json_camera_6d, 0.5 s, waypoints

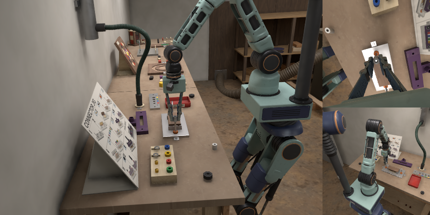R 62 38 1263, 5 92 40, -100 6 -1, 19. Base. Camera 1503, -5 -91 -40
{"arm": {"position": [0.062, 0.038, 1.263], "rotation": [0.027, 0.398, -0.917, -0.998, 0.057, -0.005], "gripper": 0.019}, "base": [0.000, 0.000, 0.000]}

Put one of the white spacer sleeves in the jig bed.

{"arm": {"position": [0.062, 0.042, 1.265], "rotation": [0.028, 0.398, -0.917, -0.998, 0.056, -0.006], "gripper": 0.013}, "base": [0.000, 0.000, 0.000]}
